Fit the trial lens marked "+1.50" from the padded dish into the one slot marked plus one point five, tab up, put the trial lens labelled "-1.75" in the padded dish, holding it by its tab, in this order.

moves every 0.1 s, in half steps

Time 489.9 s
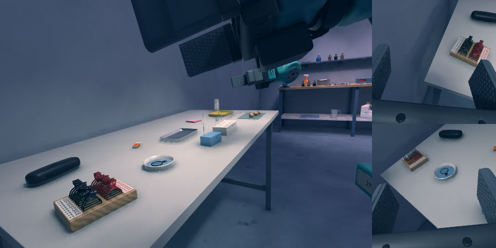C511 R550499427405512471472514595094 L499490296406527522527514595094

L500500500500500500476
L480500514502496500500
L452500535504488500500
L432504555506482499500
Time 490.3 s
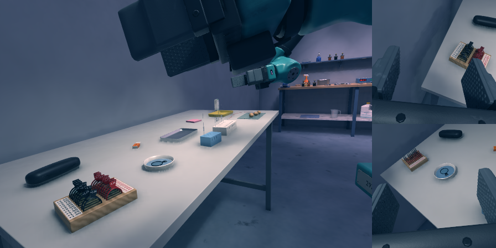C511 R550499427405513471473514595094 L494490300405526519523513597074

L427508567506480499500
L430516575506480497500
L435520580507478495500
L443526586507480493500
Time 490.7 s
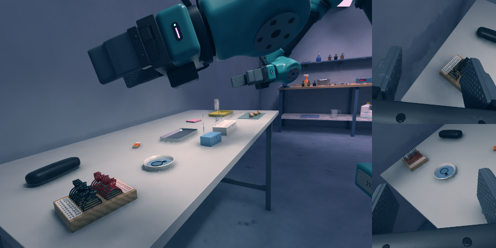C511 R550499427405513471473514595094 L477494318404529503505507600070

L453530588505482492500
L462534591505482490500
L470538595505482488500
L478542594505484486500
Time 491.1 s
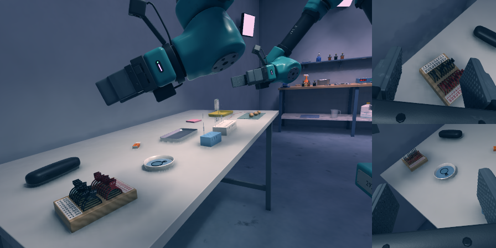C511 R550499427405513471473514595094 L468501338407536492492503600070

L484544595505486486500
L492544596503488486500
L500548599504490484500
L504548595506492485500
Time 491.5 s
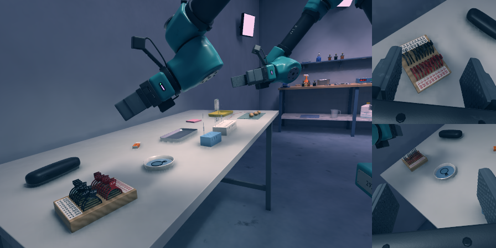C511 R550499427405512471473514595094 L467512359413547485483501599070

L508550597506492483500
L516548596504492482500
L522550597504494482500
L524550593504496480500
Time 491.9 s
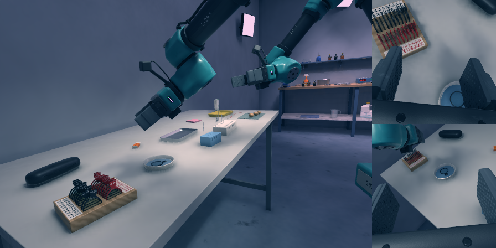C511 R550499427405512471473514595094 L471522380421559482478500597070

L526552593504496480500
L525556585504498482500
L524566579504498482500
L507568553503498488500
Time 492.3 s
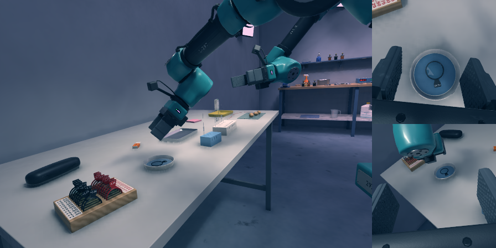C511 R550499427405512471473514595094 L475536398431570482475501597070

L488564523503500494500
L482544500
L490520497
hold
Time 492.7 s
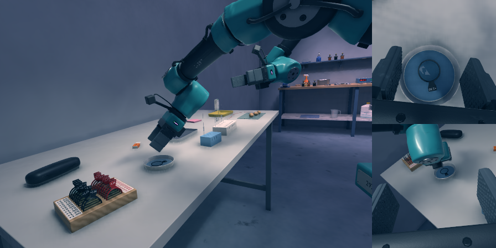C511 R550499427405512471472514595094 L473543399432571482475500597070

hold
L500502500500502500476
L496516500500504500500
L490532499500504500500
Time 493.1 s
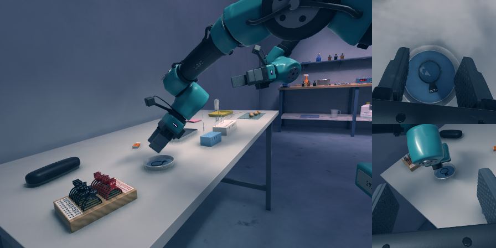C511 R550499427405512471472514595094 L472546399431571484477500597050

L490540501500504500500
L492538501500504500500
L496532500
L498528500
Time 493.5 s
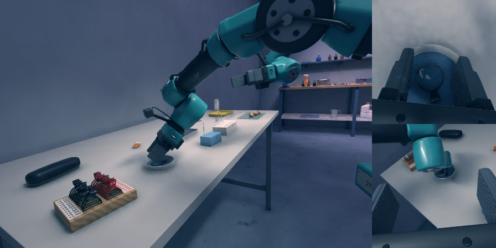C511 R550499427405512471472514595094 L471554399431571485479500598046

L500518500
L500514500
L500510500
L500508500
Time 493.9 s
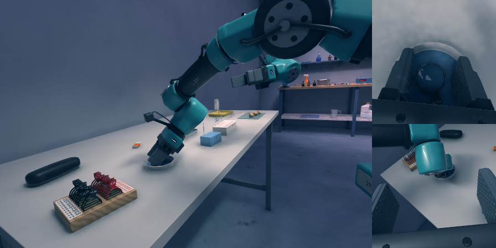C511 R550499427405512471472514595094 L471556399431571485479500598046

hold
hold
L500502500500500500487
hold
hold
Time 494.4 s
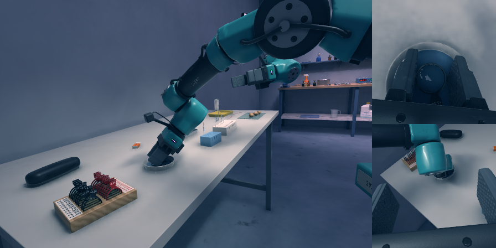C511 R550499427405512471472514595094 L471556399431571485479500598037

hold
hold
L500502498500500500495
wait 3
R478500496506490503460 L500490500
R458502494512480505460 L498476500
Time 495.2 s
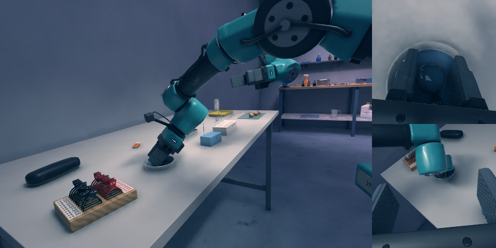C511 R548499427406512468470513594091 L471556399431571485479500598037

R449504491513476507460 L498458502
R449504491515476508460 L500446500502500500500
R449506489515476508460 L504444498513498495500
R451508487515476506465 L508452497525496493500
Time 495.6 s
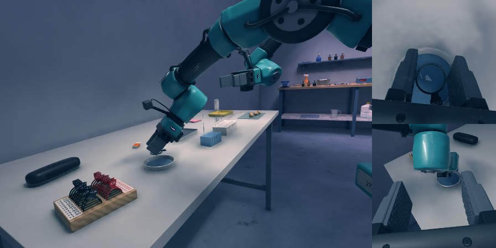C511 R537500425413511453452500588055 L471546399432572488478496598038

R451510487515476506500 L508468497531494491500
R449510485515476506500 L511482495533494489500
R449512485515476506500 L513492495533492489500
R450512483515476508500 L515492495535492490500
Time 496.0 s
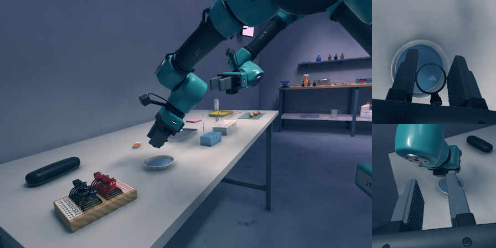C511 R526503421422514439437488577029 L474540398437577503473475593037

R452516483515476506500 L512494497535492490500
R450516479517476506500 L511494495535490490500
R450518479517476506500 L513494495533488489500
R452518479515478506500 L513490493531488489500
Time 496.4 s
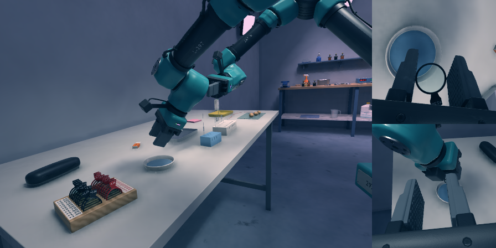C511 R517506418432518429426477564029 L476539397441579517465456583037

R452520479515478506500 L511488493531488489500
R452520479517478506500 L511486493533488489500
R452522477518478504500 L511486491533488489500
R452522477518480504500 L509482489531486489500
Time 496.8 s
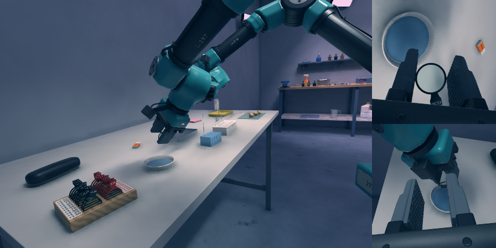C511 R505511412446526420417466545029 L479536396445577532452439564037

R450524475519480506500 L509480491531486489500
R452524475519480506500 L509478491531486489500
R455524473520480504500 L507480487531484489500
R457522473520480504500 L507478487531484491500
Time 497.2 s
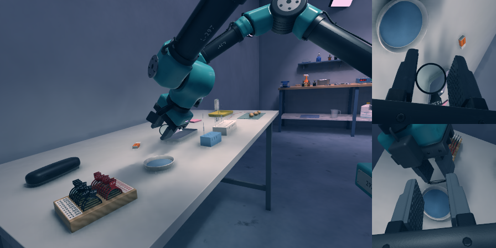C511 R495516407458536417413458525029 L481531393447572544441431542037

R462518480516484504500 L507478487531484491500
R470516483512488503500 L506476485529484491500
R485510490 L503486490517492494500
R494504495
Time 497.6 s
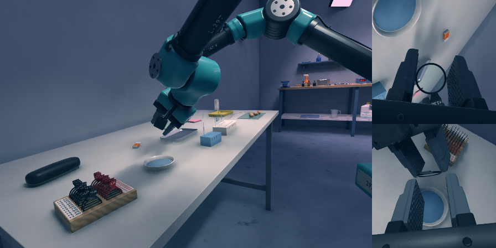C511 R488519403465543416412454513029 L482527391446566552434428522037

L500500500
R500498500502500500500
L500500500
hold
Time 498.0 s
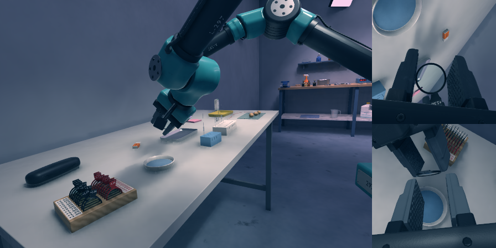C511 R488519403465543417412454513029 L482527391446566552434428522037

hold
hold
R505500486498500500500
R509500471
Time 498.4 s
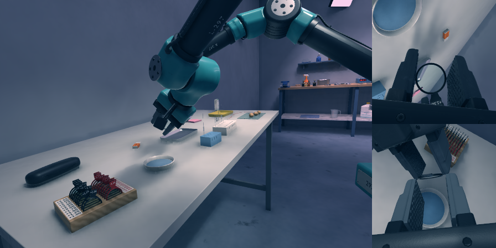C511 R489519401465543417412454513029 L482527391446566552434428522037

R510496463
R506492466500500500497
R503492474
R502496484
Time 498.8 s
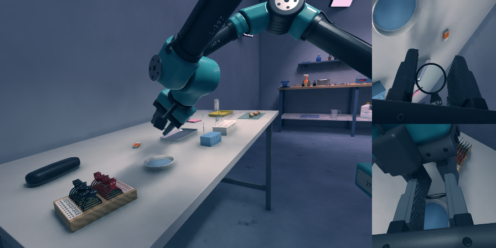C511 R490518394465543416412454513026 L482527391446566552434428522037

hold
R500498498
R500498500500500500483
hold
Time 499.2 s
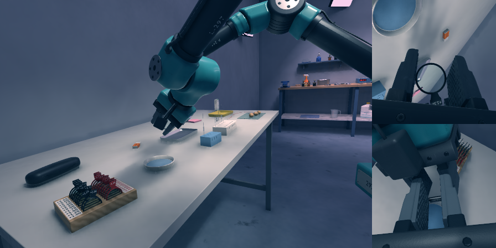C511 R490518394465543416412454513014 L482527391446566552434428522037

hold
R500500500
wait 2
L500500500500500500515
hold
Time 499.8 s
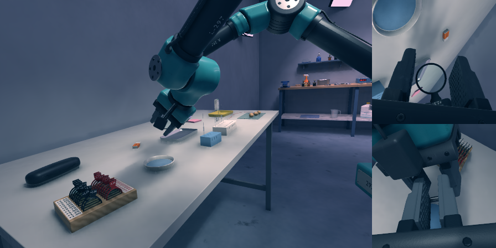C511 R490518394465543417412454513013 L482527391446566552434428522042

hold
hold
L503494490
L509482475
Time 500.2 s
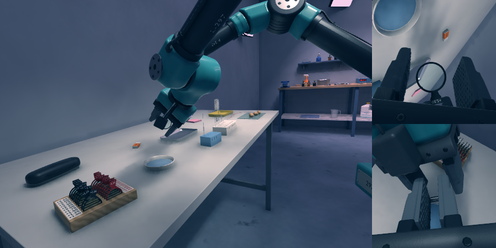C511 R490518394465543416412454513013 L483526389446566552434428522052

R486498497500506502500 L515472453500498500500
R461496490500516504500 L517466431500494500503
R435494483498524504500 L519466418500492498540
R418490481495530506500 L520468410500492496540
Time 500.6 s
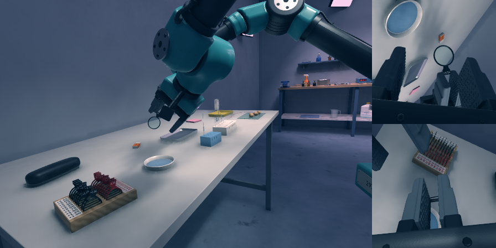C511 R480517391454541421416452525013 L487519374444566550432429518067

R412488481495536508500 L520474406499490494500
R412486481493538507500 L524476402499488494500
R415486483493538505500 L528480404499488494500
R419484485492538503500 L530482407501486494500
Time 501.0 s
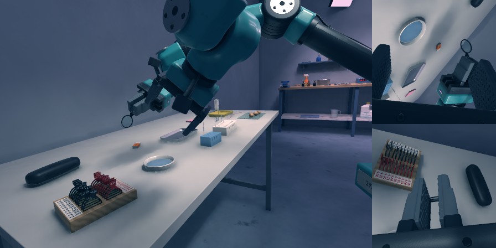C511 R461514387432535435428450548013 L492514353443569545428432512094

R423484486492538503500 L534484405501486494500
R427486488492538503500 L538486405499486492500
R433486487490538503500 L542488408499486492500
R437486487488538501500 L548488408501486492500
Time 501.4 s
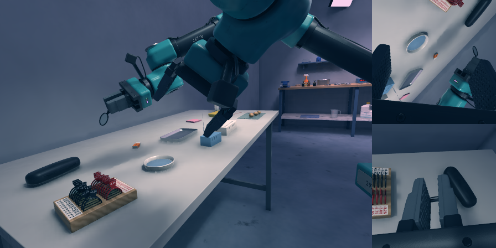C511 R446511384417530454445454569013 L501511332442572539424436504094

R443488490488538501500 L554490411501486494500
R447490488488538501500 L557492414499484494500
R453494489486536499500 L554496423499486492500
R459494488486536497500 L551498435501488492500
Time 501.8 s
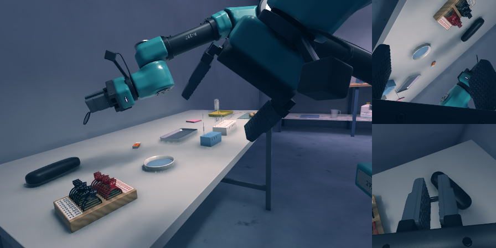C511 R435509382407528475466462586013 L514509314442574533420440495094

R465496488486536497500 L537498458500492496500
R469498487484534496500 L516498482
R471502487485534494500
R478504484485534494500
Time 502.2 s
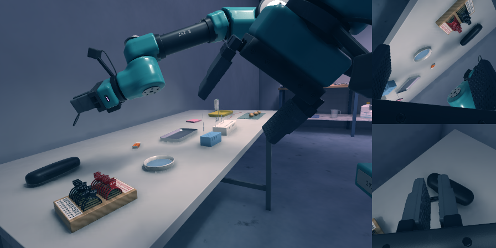C511 R429509379405529494485471595013 L517509311442575531420440494094

R484506480485534492500 L500500500
R488510477483534492500
R495512475483534492500
R501516474483532490500
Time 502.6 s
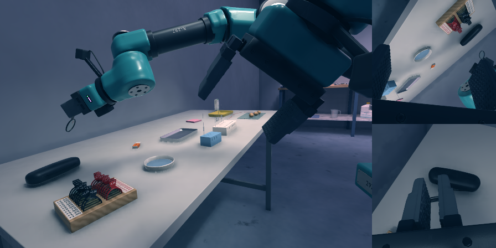C511 R427511374408536516512485598013 L517509311442575531420440494094

R505514470483532488500
R510518467483532488500
R514520461483530486500
R520524460484530484500
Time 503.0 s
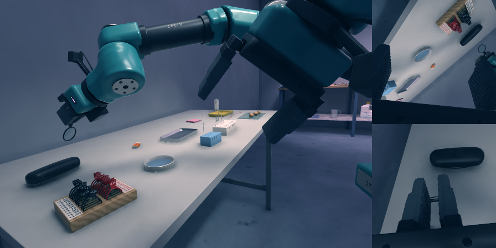C511 R429515367418548532533495594013 L517509311442575531420440494094

R525524456484530484500
R529526453484530484500
R536526447484528482500
R538524446484526482500
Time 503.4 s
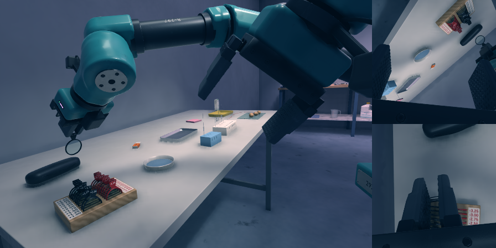C511 R436520357431560540551500586013 L517509311442575531420440494094

R542528440484526480500
R547530439484526478500
R539534450488520483500
R523538470493512489500
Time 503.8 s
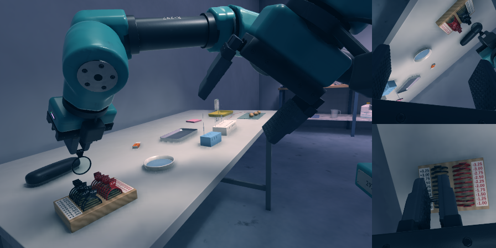C511 R445527345450574544566501575013 L517509311442575531420440494094

R511532487497506494500
R504514496
R500504500
hold
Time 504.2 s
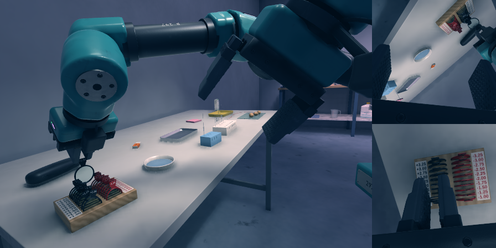C511 R446530344452576544568500574013 L517509311442575531420440494094

hold
R498506504
R495514506498502500500
R495526506
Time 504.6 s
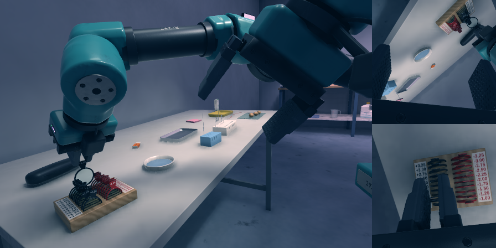C511 R446533344452576544568501573013 L517509311442575531420440494094

R498532502
R500536500
R500536500
R498530502
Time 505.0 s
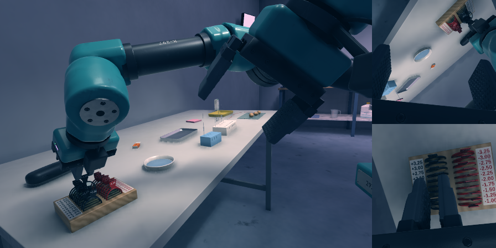C511 R446540344452576544568501573013 L517509311442575531420440494094

R500522500
R500514500
R500510500
hold
